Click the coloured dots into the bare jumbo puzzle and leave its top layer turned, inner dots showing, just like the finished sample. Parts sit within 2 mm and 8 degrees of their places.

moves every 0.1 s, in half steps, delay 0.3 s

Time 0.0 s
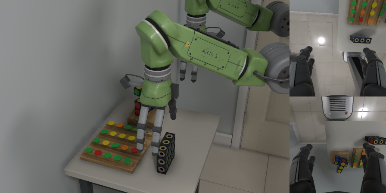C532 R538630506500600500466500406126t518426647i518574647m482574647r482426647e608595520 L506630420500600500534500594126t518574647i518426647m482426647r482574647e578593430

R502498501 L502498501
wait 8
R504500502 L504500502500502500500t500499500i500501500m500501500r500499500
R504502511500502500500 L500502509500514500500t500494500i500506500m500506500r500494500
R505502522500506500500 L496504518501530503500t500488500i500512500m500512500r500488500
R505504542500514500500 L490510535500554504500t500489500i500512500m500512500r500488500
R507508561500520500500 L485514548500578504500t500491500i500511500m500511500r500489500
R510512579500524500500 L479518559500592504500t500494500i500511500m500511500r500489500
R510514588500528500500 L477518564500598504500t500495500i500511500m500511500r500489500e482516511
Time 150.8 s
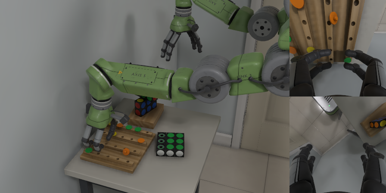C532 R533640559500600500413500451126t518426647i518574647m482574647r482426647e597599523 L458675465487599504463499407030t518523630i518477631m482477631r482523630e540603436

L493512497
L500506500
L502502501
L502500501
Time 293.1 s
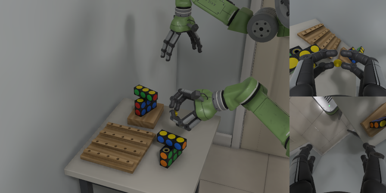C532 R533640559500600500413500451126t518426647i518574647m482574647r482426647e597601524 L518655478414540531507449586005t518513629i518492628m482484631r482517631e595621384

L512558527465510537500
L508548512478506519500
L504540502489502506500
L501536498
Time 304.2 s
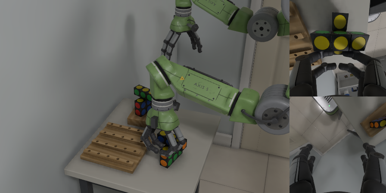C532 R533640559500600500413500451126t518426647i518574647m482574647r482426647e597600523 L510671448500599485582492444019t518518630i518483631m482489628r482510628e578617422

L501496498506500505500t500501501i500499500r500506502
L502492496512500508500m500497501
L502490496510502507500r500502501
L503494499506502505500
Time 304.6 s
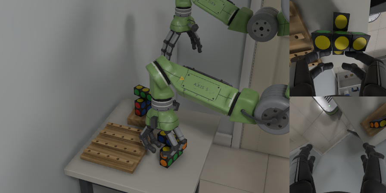C532 R533640559500600500413500451126t518426647i518574647m482574647r482426647e597600523 L510671448500599486583492444032t518523630i518476631m482480629r482519629e578617422

hold
hold
hold
hold
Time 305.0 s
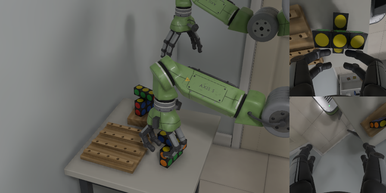C532 R533640559500600500413500451126t518426647i518574647m482574647r482426647e597600523 L510670447495600492582500443031t518524631i518476631m482478630r482522630e582617420

L501498498
hold
hold
hold
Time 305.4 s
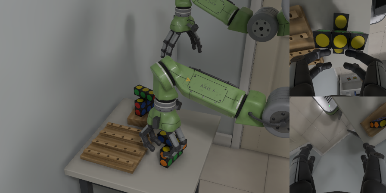C532 R533640559500600500413500451126t518426647i518574647m482574647r482426647e597600523 L509670448495600492582500443031t518524631i518477631m482478630r482523631e582618420

L500498500
L497496501502500501500
L489496506505500504500
L482498510506500507500
L486508507504500506500
L495520502
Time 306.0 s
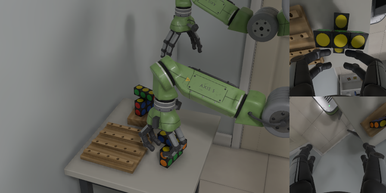C532 R533640559500600500413500451126t518426647i518574647m482574647r482426647e597600523 L509670448495600493582500443031t518524631i518477631m482478630r482523631e582617420

L500526500
L503526499
L503522499
hold
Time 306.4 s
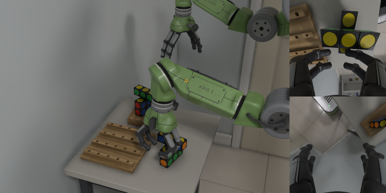C532 R533640559500600500413500451126t518426647i518574647m482574647r482426647e597600523 L506671449491599495582505443031t518523630i518477631m482478630r482523631e581619420

Lt500502505
Lt501502506
L502516501t501502507
L502506501t501503507
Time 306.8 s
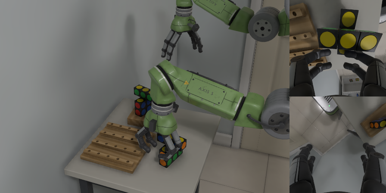C532 R533640559500600500413500451126t518426647i518574647m482574647r482426647e597600523 L506672449492600496582504443029t518521626i518477631m482478630r482523631e581619421

L502492501t500503508
L502476501t500504507
L504462500
L503456499t500501500
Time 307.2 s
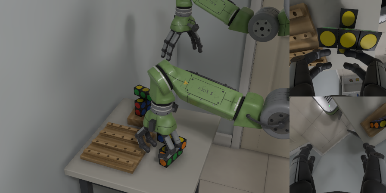C532 R533640559500600500413500451126t518426647i518574647m482574647r482426647e597600523 L506672449492600496582504443029t519522628i518477631m482478630r482523631e581619421

L505462498t500498496
L503476499
hold
hold
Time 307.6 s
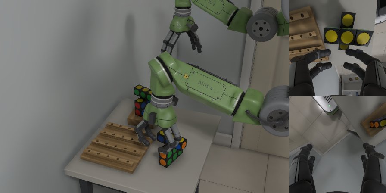C532 R532640559500600500413500451126t518426647i518574647m482574647r482426647e597600523 L506666449491600495582505443033t519525635i518477631m482478630r482523631e581617421

hold
hold
hold
L502486496t500506500i500495500m500494500r500506500
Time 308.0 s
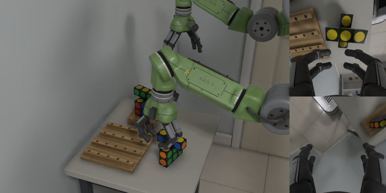C532 R533640559500600500413500451126t518426647i518574647m482574647r482426647e597600523 L506663449491599495582505443030t519523631i518477631m482478630r482523631e580616421

L502468492t500510502i500489503m500488503r500512503
L498442481497498501500t500513507i500486508m500485508r500514508
L496424470494498499500t500510507
L494428460492500498500
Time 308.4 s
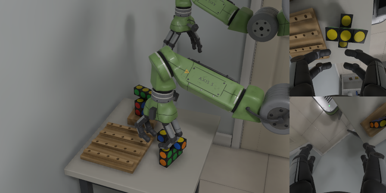C532 R533640559500600500413500451126t518426647i518574647m482574647r482426647e597600523 L506662449491599495582505443032t519524631i518476631m482477630r482524631e580615421

L494444460492500498500
L496470470492500498500
L499488482
hold
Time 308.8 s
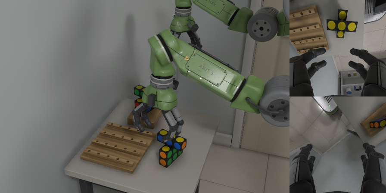C532 R533640559500600500413500451126t518426647i518574647m482574647r482426647e597600523 L505648443491599492582503443060t519538638i518462639m482462638r482538638e579610421

hold
hold
hold
hold
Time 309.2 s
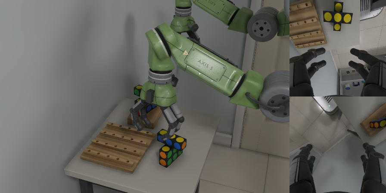C532 R533640559500600500413500451126t518426647i518574647m482574647r482426647e597600523 L505644439492599489582500443060t519538639i518462639m482461638r482538639e578607421

hold
hold
hold
L501498498
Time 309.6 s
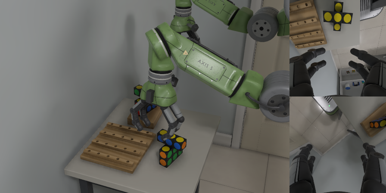C532 R533640559500600500413500451126t518426647i518574647m482574647r482426647e597600523 L505645439492599489582500443060t519538639i518462639m482461638r482538639e578607421

hold
hold
hold
hold
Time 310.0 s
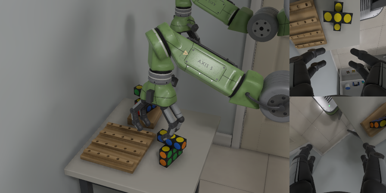C532 R533640559500600500413500451126t518426647i518574647m482574647r482426647e597600523 L505645439492599489582500443060t519538639i518462639m482461638r482538639e578607421

done
